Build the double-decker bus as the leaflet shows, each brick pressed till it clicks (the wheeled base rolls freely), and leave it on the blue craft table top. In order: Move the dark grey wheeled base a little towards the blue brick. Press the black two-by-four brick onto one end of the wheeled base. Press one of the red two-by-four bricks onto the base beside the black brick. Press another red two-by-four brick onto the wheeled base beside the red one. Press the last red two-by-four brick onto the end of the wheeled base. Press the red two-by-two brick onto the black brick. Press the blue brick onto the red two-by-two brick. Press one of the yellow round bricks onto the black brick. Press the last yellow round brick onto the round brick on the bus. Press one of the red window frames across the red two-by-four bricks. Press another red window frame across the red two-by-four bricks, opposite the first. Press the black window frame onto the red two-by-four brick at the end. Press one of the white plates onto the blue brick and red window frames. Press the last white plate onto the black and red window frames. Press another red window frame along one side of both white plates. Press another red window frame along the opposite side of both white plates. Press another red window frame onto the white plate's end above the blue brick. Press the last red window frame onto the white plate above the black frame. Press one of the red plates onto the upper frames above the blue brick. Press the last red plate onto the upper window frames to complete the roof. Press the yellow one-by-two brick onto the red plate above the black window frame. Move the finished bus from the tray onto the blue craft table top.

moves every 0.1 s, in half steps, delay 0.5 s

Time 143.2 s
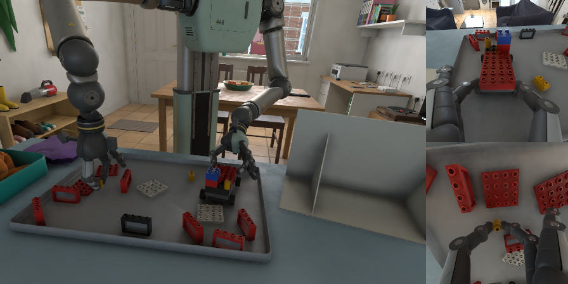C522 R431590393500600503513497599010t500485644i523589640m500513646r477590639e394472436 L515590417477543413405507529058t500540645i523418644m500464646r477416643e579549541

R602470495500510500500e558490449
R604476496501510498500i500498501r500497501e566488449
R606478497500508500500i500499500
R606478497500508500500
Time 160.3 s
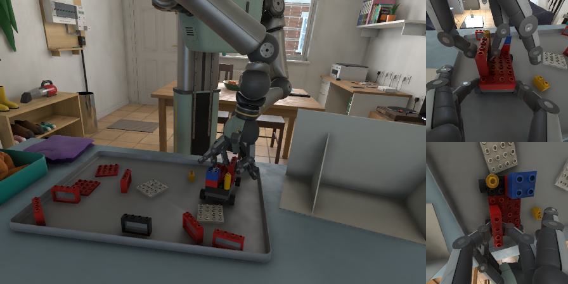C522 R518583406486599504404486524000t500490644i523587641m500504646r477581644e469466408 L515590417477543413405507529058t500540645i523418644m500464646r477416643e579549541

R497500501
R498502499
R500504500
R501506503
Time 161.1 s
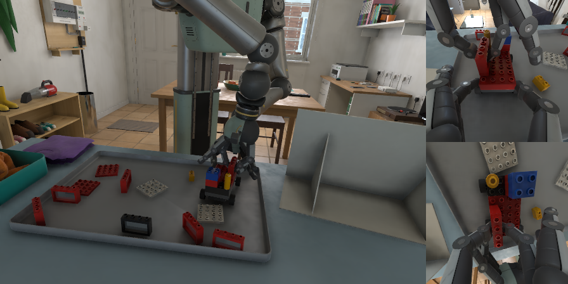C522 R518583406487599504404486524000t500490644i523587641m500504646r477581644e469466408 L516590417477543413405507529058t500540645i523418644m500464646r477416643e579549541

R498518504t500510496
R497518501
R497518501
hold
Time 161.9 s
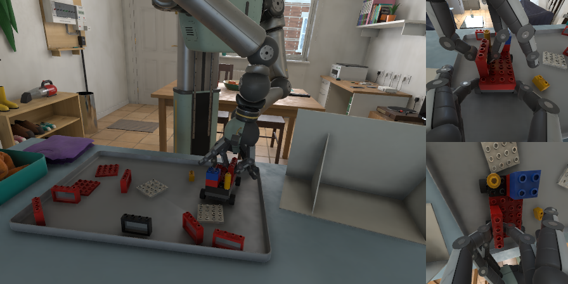C522 R518584406487599504404486525000t500491644i523587641m500505646r477581644e470467408 L516590418477543413405507529058t500540645i523418644m500464646r477416643e579549541

hold
R500500504
hold
hold
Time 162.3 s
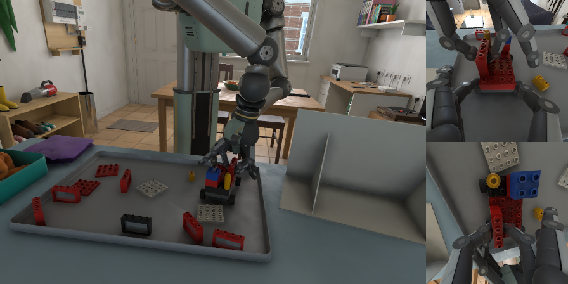C522 R518584406487599504404486525000t500491644i523587641m500505646r477581644e469467408 L516590417477543413405507529058t500540645i523418644m500464646r477416643e579549541

hold
R499496502t500509496m500486493
R499492502t500503499m500495498
R499488502t500499500i500501500m500501500
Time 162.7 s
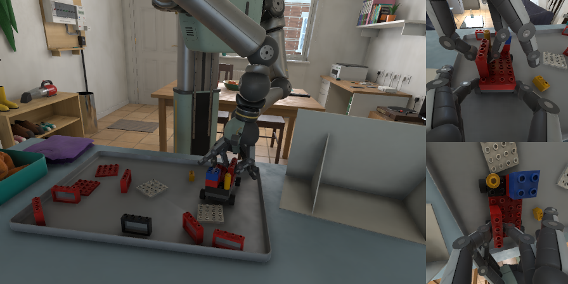C522 R518584406486599504404486525000t500490644i523587641m500504646r477581644e469467408 L516590418477543413405507529058t500540645i523418644m500464646r477416643e579549541

R501486503t500500499m500500499
R501488503t500500499m500500499
hold
Rt500498500i500499501m500502500
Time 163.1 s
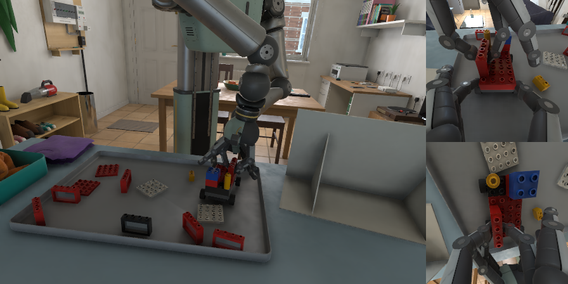C522 R518584406486599504404486524000t500490644i523587641m500505646r477581644e469467408 L516590417477543413405507529058t500540645i523418644m500464646r477416643e579549541

Rt500494500i500503498m500508500r500505497
Rt500489500i500509494m500514500r500512493
Rt500488500i500507495m500514500r500516489
Rt500493500i500512491m500507500r500515489
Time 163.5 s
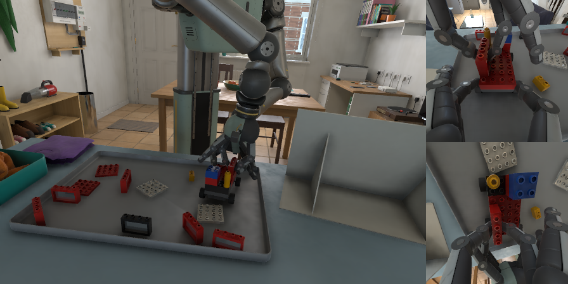C522 R518582406486599504404486524001t500488644i523588641m500507646r477581644e469466408 L515590417477543413405507529058t500540645i523418644m500464646r477416643e579549541

R499498502t500499500i500508493r500510492
R498488499t500502500i500507494m500499500r500507494
R497474496t500503500
R497464494500504500500i500506494r500503498
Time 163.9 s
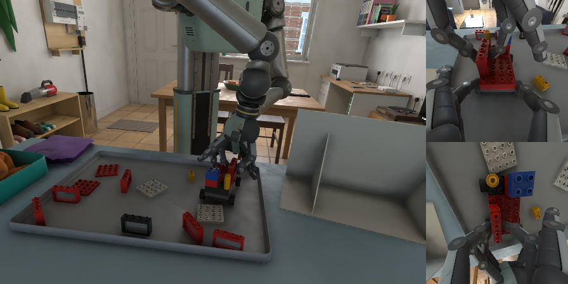C522 R518582406486599504404486524021t500479645i523592638m500518646r477590639e469466408 L516590417477543413405507529058t500540645i523418644m500464646r477416643e579549541

R494462490500512500500t500497500i500504496m500503500
R492466489500524500500i500504496
R491468486500532500500i500502498
R491472484500536500500
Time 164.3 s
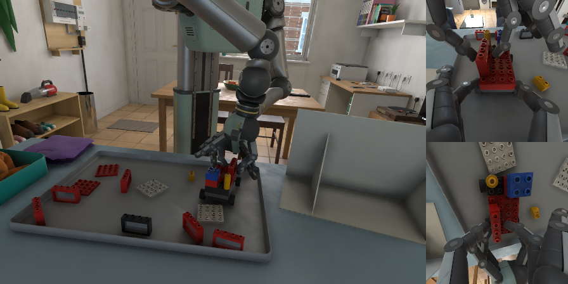C522 R518579406486599504404486524024t500478645i523598633m500520646r477601630e468464408 L515590417477543413405507529058t500540645i523418644m500464646r477416643e579549541

R490476481500536500500
R487478477500536500500i500502498
R488482476500534500500
R486488475500534500500i500505496
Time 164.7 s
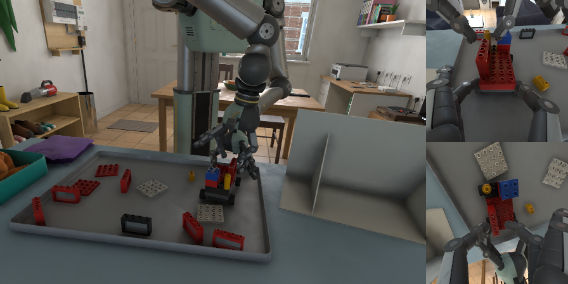C522 R516572403487599506409486539029t500476645i523599633m500522646r477603629e463461408 L516590417477543413405507529058t500540645i523418644m500464646r477416643e579549541

R484490474500536500500
R484494474500536500500
R485496472497534501500
R487496473497534501500i500502498e491500500
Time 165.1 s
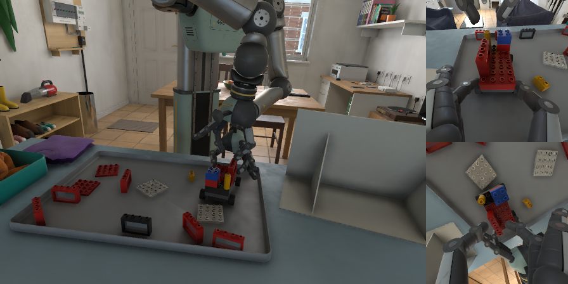C522 R513568398490599509423486562030t500475645i523597634m500523646r477603629e459460408 L515590417477543413405507529058t500540645i523418644m500464646r477416643e579549541

R486498475500536500500e491500500
R484500474500536500500
R483502473500534500500i500502498
R484502474500534500500i500503497
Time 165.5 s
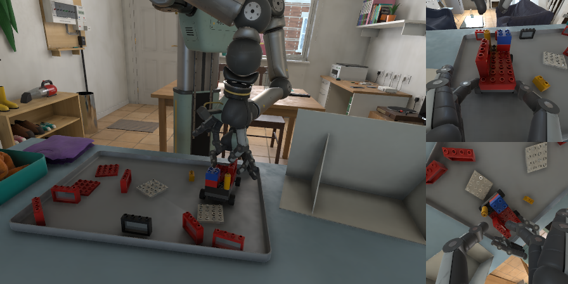C522 R510567391492599511442486580030t500475645i523601631m500523646r477603629e455461408 L515590417477543413405507529058t500540645i523418644m500464646r477416643e579549541

R485504472498536499500
R487504473498536499500
R484506474500536500500
R485508476499534502500
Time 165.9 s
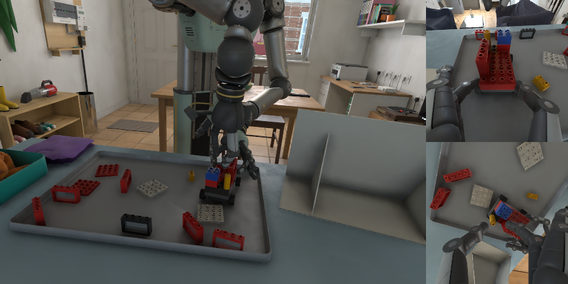C522 R507567385496599513465486593030t500475645i523600631m500523646r477603629e452462408 L515590417477543413405507529058t500540645i523418644m500464646r477416643e579549541

R486508475499534502500
R486508475498534499500
R486510475498536499500
R485512476500536500500
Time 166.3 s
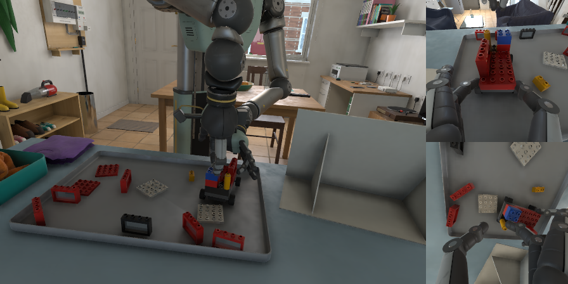C522 R504568379499599514491486599030t500475645i523601631m500523646r477603629e450465408 L515590417477543413405507529058t500540645i523418644m500464646r477416643e579549541

R488514476500536500500
R488514476498536499500
R487514477497536501500
R486516479499534502500
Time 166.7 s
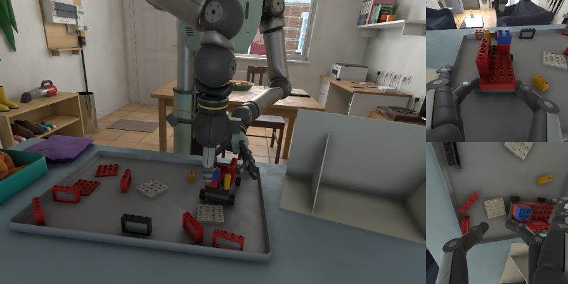C522 R501571373502599513517487598030t500475645i523601631m500523646r477603629e448468408 L515590417477543413405507529058t500540645i523418644m500464646r477416643e579549541

R488518480500534500500
R490518481500534500500
R490520481500534500500
R491522484498536499500
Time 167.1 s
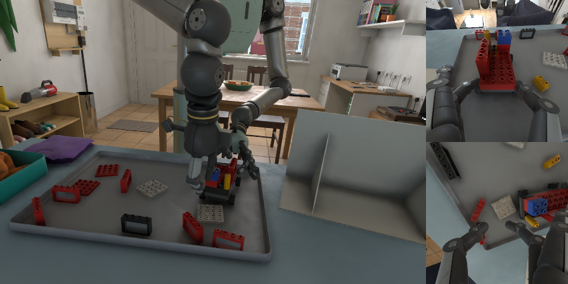C522 R498574367506599511543487589030t500475645i523601631m500523646r477603629e448471409 L515590417477543413405507529058t500540645i523418644m500464646r477416643e579549541

R491524486497536501500
R492524489499532502500
R497522494500524500500
R499512497498514499500
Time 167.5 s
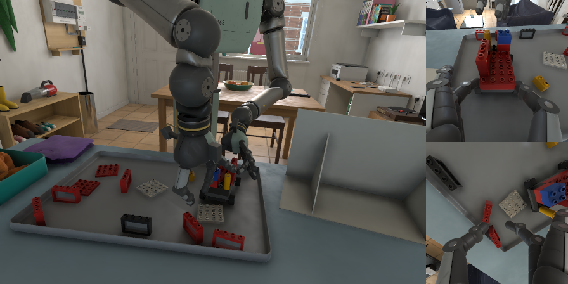C522 R495579362508599510564487576030t500475645i523601631m500523646r477603629e449475409 L515590417477543413405507529058t500540645i523418644m500464646r477416643e579549541

R497504501
R499498502
R501498503
hold
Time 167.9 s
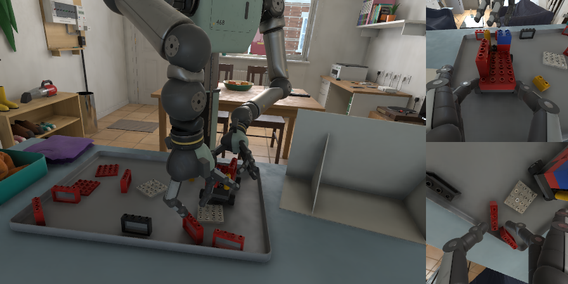C522 R494584359510599507580488558030t500475645i523601631m500523646r477603629e449480409 L515590417477543413405507529058t500540645i523418644m500464646r477416643e579549541

hold
hold
R501510503
R503522504
